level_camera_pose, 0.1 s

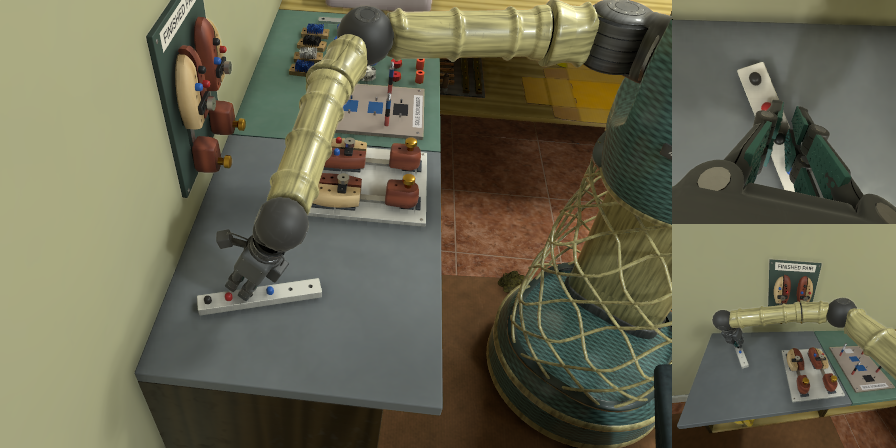R -164 906 728, -38 91 19, 44 0 90, 14. Base. Camera 953, 1 71 70, 100 -2 0
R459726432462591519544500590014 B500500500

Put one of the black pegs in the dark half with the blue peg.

R459723432462591519544500590000
